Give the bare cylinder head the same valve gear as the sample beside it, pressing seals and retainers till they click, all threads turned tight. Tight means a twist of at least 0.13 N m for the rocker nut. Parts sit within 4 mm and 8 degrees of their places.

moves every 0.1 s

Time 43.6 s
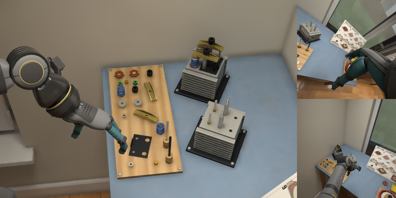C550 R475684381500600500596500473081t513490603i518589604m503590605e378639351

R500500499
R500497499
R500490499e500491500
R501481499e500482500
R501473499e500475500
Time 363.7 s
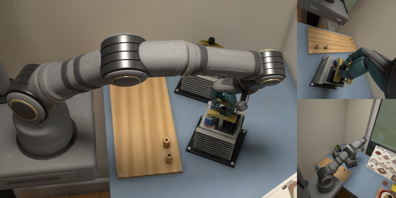C550 R546722432509599492429512570013t513521604i513557606m505536562e488653406

hold
hold
Rt500503500i500495500
Rt500505500i500494500
Ri500493500
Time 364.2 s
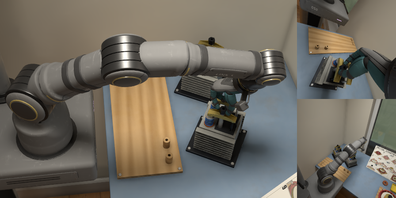C550 R546723432508599492429512570010t513523604i513554606m505536562e488654406

Rt500504500i501493499
Rt499500500i501496500
Rt500505499i501493498
Rt501511497i502489496m500500497
Rt501515495i502486494
R501500499500505500500
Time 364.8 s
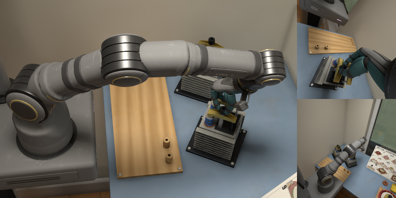C550 R546723432508599492429512570006t513525604i514550605m505537560e488654406

R501499499500524500500t501515496i501486495m500500497
R501499500500545500500i502485495
R502499500500559500500t502514496m500500497
R502500500500564500500
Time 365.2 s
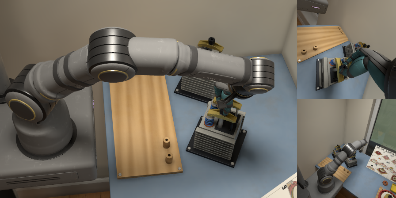C550 R546723432503599488474512596005t513526605i513550606m505537557e483648403

R502500499500565500500m500500497
R501500499500565500500
R501500498500565500500
R501500498500565500500m500501498
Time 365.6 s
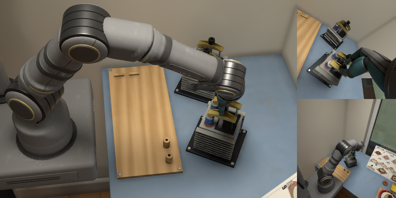C550 R546723432493599490551512585005t512526604i513550606m505537555e471637406

R501500498500565500500
R500500497500564500500
R500500497500559499500
R499500498499554499500
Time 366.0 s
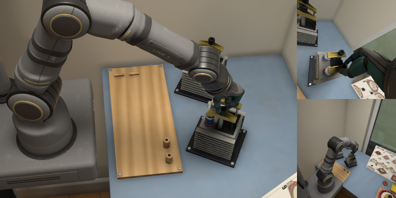C550 R547723432488599497596512527006t513526604i513551606m505538553e462631416

R499500498500552500500
R499500498500552500500
R499500498500554500500
R498500498499558500500
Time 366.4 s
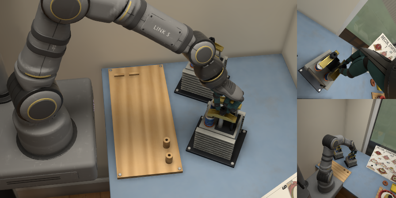C550 R547723432488599505595513472006t513526604i513551606m505538553e460631427

R498500498498562500500
R498500498498564500500
R498500499499565501500
R498500499499565501500
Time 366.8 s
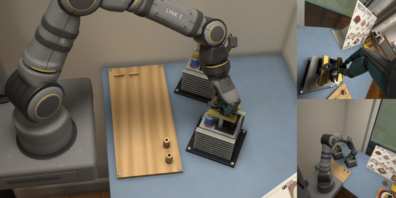C550 R547723431494599511548513413006t514526604i513551606m505538553e465636438

R498500500499565501500
R498500500499564500500
R498500500500564500500
R498500500500564500500
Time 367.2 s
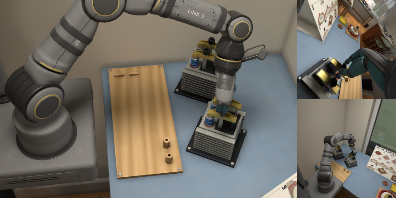C550 R546723431504599512471512405006t514526604i513551606m505538553e476647445

R498500501500564501500
R499500501501564501500
R499500501501558500500
R500500501500539500500
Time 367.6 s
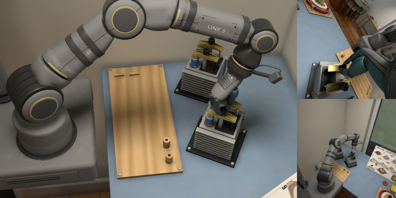C550 R546723431511599505409512460006t514526604i513551606m505538553e486657442

R500500500500518500500
hold
hold
Rt501509497i502489496
R500500500500499500500t500503499i500497499
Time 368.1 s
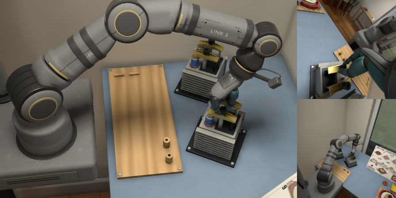C550 R546723431511599504406512468006t514526604i514551606m505538553e488658441

R500500500500498500500t500499500i500501500
R500500500500494500500t500499500i499501500
R500500499500477500500t500498500i500502500
R500500499500458500500t500498500i500502500
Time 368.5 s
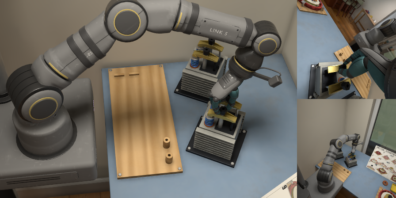C550 R546723432511599504408512464008t514524605i513553606m505538553e487657442

R501499499500442500500t500495500i500507499m500500502
R501499499500436500500t499496500i499506499m500498503
R501499499500434500500t499499500i499503499m500498505
R501499499500434500500m500499506
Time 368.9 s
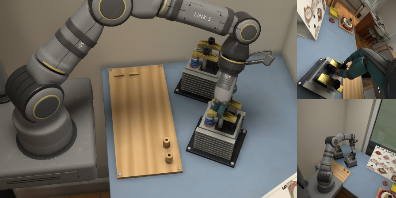C550 R546723432504599512461512409015t513520605i513559605m505536556e478648445

R501499499500434499500i500499500m500500505
R501499499500434499500
R501499499500435499500i500499500m500500502
R501499500500435500500
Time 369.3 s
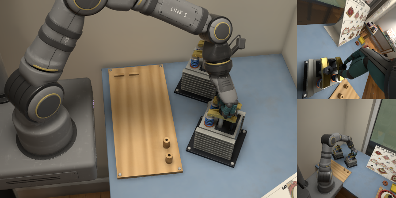C550 R546723431496599512530513406013t513521605i513558605m505536561e466637440

R501500500500435500500m500501501
R501500500500435500500m500501501
R501499500501440499500
R501499500501445499500
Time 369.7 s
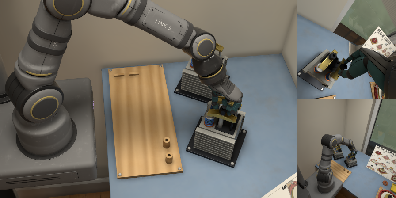C550 R546723432488599504593513465013t513521605i513558605m505537562e460632429

R501499499501449500500
R501500499500450500500
R501499499501449500500
R501499500501445500500
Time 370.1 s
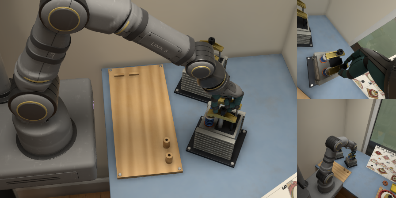C550 R546723431488599495595513527014t513521605i513558605m505537562e462631418

R500499501502440500500
R501499502502436500500
R500499501502435501500
R500499501502434501500
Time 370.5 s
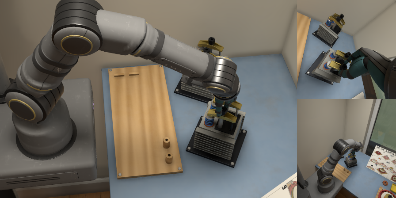C550 R546723432495599488550513585014t513521605i513558605m505537562e469636408

R499499500502434501500
R499499500501434501500
R499500499500435501500
R499500499500435501500
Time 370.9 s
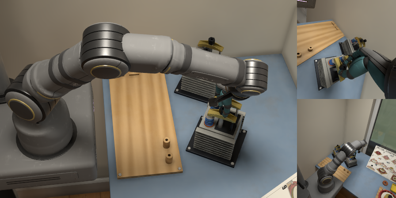C550 R546723432504599488472513595013t513521605i513558605m505537562e482646403

R499500499500437501500
R500500499500453501500
R500500499500475501500
hold
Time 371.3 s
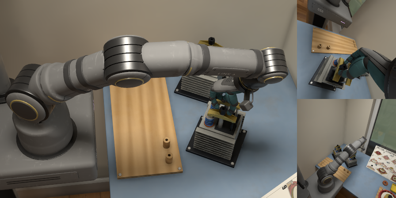C550 R546723432510599493422512562013t513521605i513558605m505537562e489655406

hold
hold
Rt500504500i500496500
Rt500505500i500495500
Rt500505500
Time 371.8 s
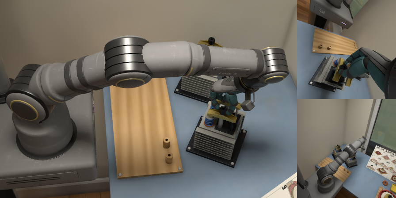C550 R546723432509599493422512561010t513524605i513555605m505537562e490655406

Rt500505500i501495500
Rt500499500i501495500
Rt500501500i500498500
Rt500506498i500495498
Rt501512497i501491497m500500497
Rt501516495i502488495
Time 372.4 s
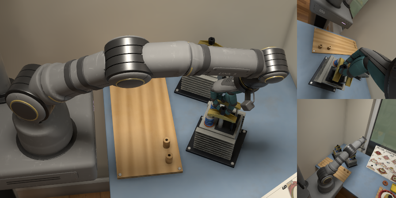C550 R546723432509599493422512561006t513526605i513552605m505537562e490655406

hold
R500499500500508500500i502487496m500500497
R500499501500529500500
R500499501500550500500m500500497
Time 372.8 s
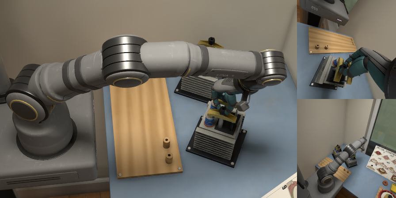C550 R546723432508599491435512575005t513527605i513551605m505537557e489654406

R500500501500562500500
R500500500500565500500
R501500500500565500500i502488496m500500498
R501500500500566500500
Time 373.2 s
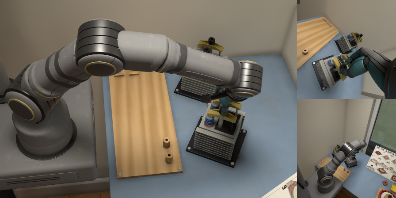C550 R546723432499599488509512599005t511526604i513551605m505537555e478643403

R501500499500566500500
R501500499500566500500t504515496m500500498
R500500498500565500500
R500500498500563499500
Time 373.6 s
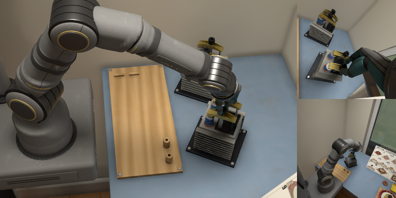C550 R546723432490599493578513561005t512528605i513552605m505537553e466634410

R500500498499559499500
R500500499499554500500
R500500499500551500500
R499501499500550500500
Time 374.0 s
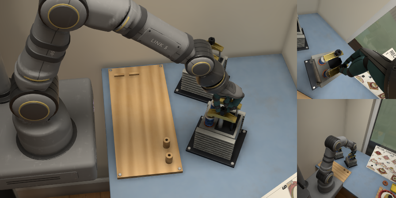C550 R546723432487599501599513498004t513528605i513553606m505537553e461631421

R499500499499551500500
R499500499498556501500
R500500499498561501500t502511496m500501499
R500500498498565500500
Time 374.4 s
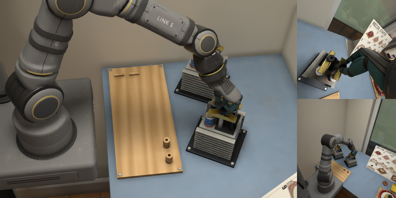C550 R546723432490599510575514435005t514528605i513553606m505538553e461632432

R499500498498566500500
R499500499498566501500
R498500499499566501500
R498500500499565501500t500513495i502487495
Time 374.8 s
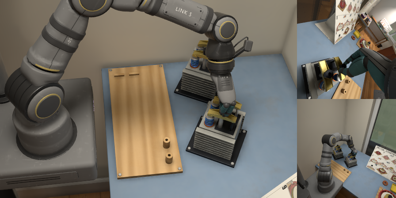C550 R546723431499599513513513402005t514527605i513552605m505538552e470641442

R498500500500565500500
R499500500500565500500
R498500500500565500500
R499500501500565501500
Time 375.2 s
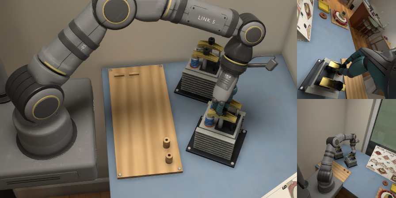C550 R546723432509599508430513430005t514527604i513551605m505538552e481652445

R499499500500560501500
R499499500501540501500
R499499500501519500500
hold
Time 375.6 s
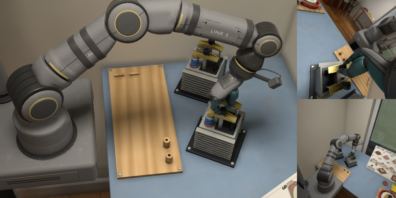C550 R546723432512599504406512468006t513527604i513551605m505538552e488658441

hold
Ri502489496
R499499500500499500500t500507498i501494498
R499499500500498500500t500499500i500501500
R499499500500497500500
R500500499500493500500t500499500i500502500
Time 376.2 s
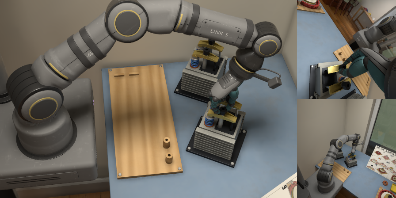C550 R546723432511599504406512467008t514525605i513552605m505538552e488658441

R500500499500477500500t500498500i500502500
R500500498500457500500t500497500i500503500
R500499499500441500500
R501499498500435500500m500499503
